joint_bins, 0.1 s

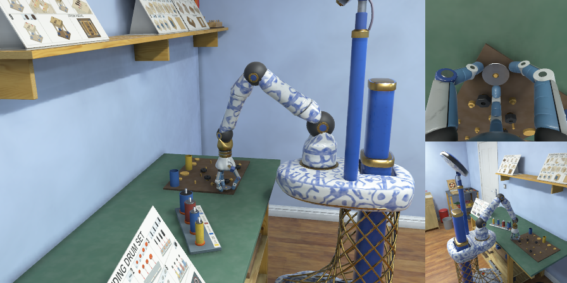R joints -12 45 -19 115 33 26 -36, 471 -33 25, 0 0 -100, 100 6 0, 51, tips 0 -33 147, 29 17 147, -29 17 147. Torso joints 533. Base. Camera 43 1728 772, 26 -93 -28, -97 -26 -3

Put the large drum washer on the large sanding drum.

128 128 128 128 128 128 128 55 128 129 128 127 127 128 129 127 128 128 128 128 128
